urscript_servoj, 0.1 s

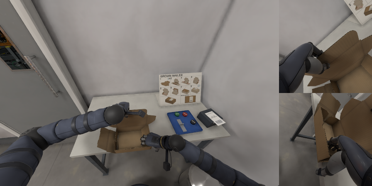R joints -1 41 -35 127 35 -55 -12, 361 -106 819, 13 3 -99, 52 85 10, 75, tips 15 2 125, 21 91 126, 4 91 125, -13 93 122, -27 91 109. L joints 62 26 -74 122 26 -95 73, 488 16 997, 14 -2 -99, -98 14 -14, 0, tips 14 -41 124, 20 -54 125, 4 -53 125, -13 -51 121, -29 -50 109. Torso joints 734. Base. Camera 134 -12 1456, 76 -11 -64, -14 -99 0
servoj([-0.0199, 0.7193, -0.6136, 2.2141, 0.6165, -0.9604, -0.2143]) # right
rq_move(56) # right
set_thumb([0.015, 0.002, 0.125]) # right
set_index([0.021, 0.091, 0.126]) # right
set_middle([0.004, 0.091, 0.125]) # right
set_ring([-0.013, 0.093, 0.122]) # right
set_little([-0.027, 0.091, 0.109]) # right
servoj([1.0885, 0.4483, -1.2863, 2.1325, 0.4461, -1.6609, 1.2789]) # left
rq_move(255) # left
set_thumb([0.014, -0.041, 0.124]) # left
set_index([0.020, -0.054, 0.125]) # left
set_middle([0.004, -0.053, 0.125]) # left
set_ring([-0.013, -0.051, 0.121]) # left
set_little([-0.029, -0.050, 0.109]) # left
set_torso([0.734])
set_base([0.000, 0.000, 0.0000])

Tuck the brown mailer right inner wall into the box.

servoj([0.0644, 0.8125, -0.6545, 2.1460, 0.8941, -0.8791, -0.4135]) # right
set_ring([-0.013, 0.089, 0.122]) # right
set_little([-0.028, 0.094, 0.107]) # right
servoj([1.0840, 0.4491, -1.2902, 2.1275, 0.4443, -1.6562, 1.2791]) # left
set_thumb([0.014, -0.068, 0.112]) # left
set_index([0.019, -0.033, 0.114]) # left
set_middle([0.005, -0.048, 0.122]) # left
set_ring([-0.012, -0.048, 0.120]) # left
set_base([0.000, 0.000, 0.0001])
